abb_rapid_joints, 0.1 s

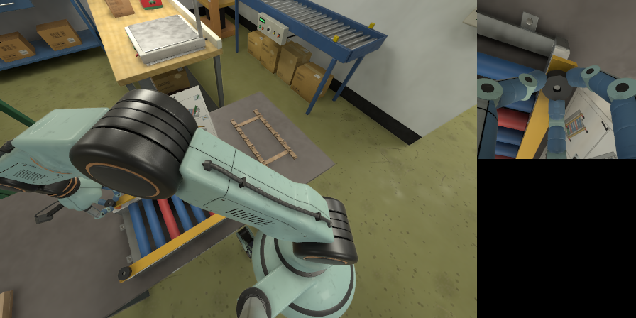R joints -51 41 71 -7 62 64, 371 477 110, 0 1 -100, 98 -17 0, 23, tips 0 -20 146, 19 8 146, -16 9 146. Torso joints 264. Base. Head -31 60. Camera 31 176 645, 43 -26 -87, -51 -86 0
MoveAbsJ [-51.3,41.1,71.2,-7.3,62.3,64.4], vmax, fine, tool0;
g_MoveTo 22.9;
Set_thumb [0.0,-19.5,146.0];
Set_index [18.7,8.4,146.1];
Set_middle [-15.8,9.4,145.5];
Set_torso [263.6];
Set_base [0.0,0.0,0.0];
Set_head [-30.9,60.1];

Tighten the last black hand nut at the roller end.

MoveAbsJ [-51.3,41.1,71.2,-7.2,62.4,60.7], vmax, fine, tool0;
g_MoveTo 9.5;
Set_thumb [0.0,-16.5,144.5];
Set_index [14.2,5.9,144.1];
Set_middle [-11.7,7.5,143.5];
Set_head [-30.8,60.1];
